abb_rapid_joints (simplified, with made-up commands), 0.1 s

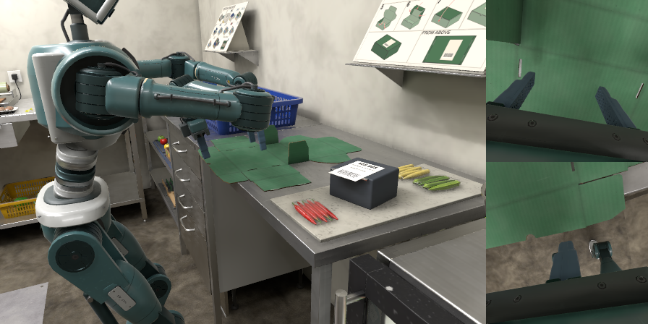R joints 80 19 -89 128 -114 97 -70, 318 -13 64, 25 4 -97, -5 -100 -6, 0. L joints 90 25 -99 86 -98 76 -121, 533 87 43, 17 -1 -99, -7 -100 0, 96. Torso joints 424. Base. Camera 34 -1045 402, 34 88 -33, 92 -38 -4
T_ROB_R: MoveAbsJ [79.5,19.1,-88.7,128.3,-113.5,96.5,-69.5], v10, fine, tool0;
T_ROB_R: g_MoveTo 0.0;
T_ROB_L: MoveAbsJ [89.7,24.8,-98.9,86.4,-98.1,75.9,-120.6], v10, fine, tool0;
T_ROB_L: g_MoveTo 95.5;
Set_torso [424.1];
Set_base [0.0,0.0,0.0];

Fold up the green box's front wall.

T_ROB_R: MoveAbsJ [75.7,13.9,-98.3,129.7,-126.9,99.9,-61.2], v400, fine, tool0;
T_ROB_R: g_MoveTo 0.4;
T_ROB_L: MoveAbsJ [87.4,24.2,-100.3,85.8,-100.2,73.8,-120.0], v150, fine, tool0;
Set_torso [428.3];
Set_base [0.0,0.2,0.0];
